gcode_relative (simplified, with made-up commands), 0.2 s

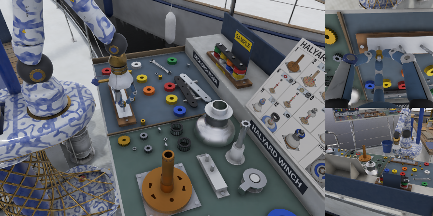R 330 -79 937, 1 3 -100, 60 80 3, 17, tips 0 -15 147, 15 8 147, -15 8 146. Base. Camera 168 -842 1577, 30 69 -66, 92 -39 1

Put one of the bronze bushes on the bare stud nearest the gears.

G91 G1 X-0.5 Y-0.4 Z25.7 A0.0 B0.0 C0.0 S27.8
M100 (thumb) 0.0 -7.0 -0.5
M100 (index) 4.3 2.6 0.0
M100 (middle) -3.5 2.3 -0.1
